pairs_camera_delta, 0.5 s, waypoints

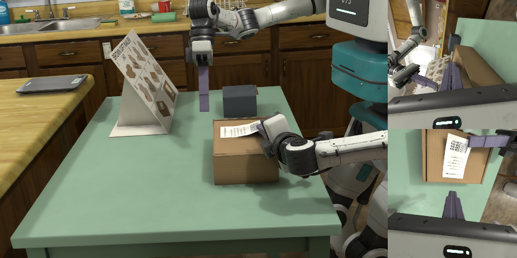R 28 -58 1216, 3 100 1, -8 1 -100, 0. L 176 -2 1170, -16 -23 96, 40 87 28, 0. Base. Camera 557, -8 -92 -38

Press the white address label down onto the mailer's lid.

R: position x=+59 y=+43 z=-15 rotation rx=+0.0 ry=-0.5 rz=-0.2 | L: position x=+0 y=+0 z=+0
